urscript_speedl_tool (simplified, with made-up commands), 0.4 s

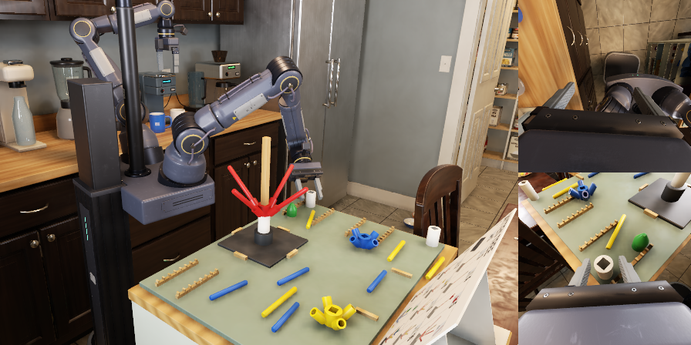R 183 531 1277, 17 62 -77, -98 0 -22, 53. L -364 173 1727, 0 100 0, 66 0 -75, 110. Base. Camera 580, 1 33 94, 100 -2 0

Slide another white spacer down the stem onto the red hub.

right: speedl(in_tool([0.000, 0.000, 0.000, 0.00, 0.00, 0.00]), a=5)
right: rq_move(219)
left: speedl(in_tool([0.000, 0.000, 0.000, 0.00, 0.00, 0.00]), a=5)
left: rq_move(0)
set_base([0.000, 0.000, 0.000])
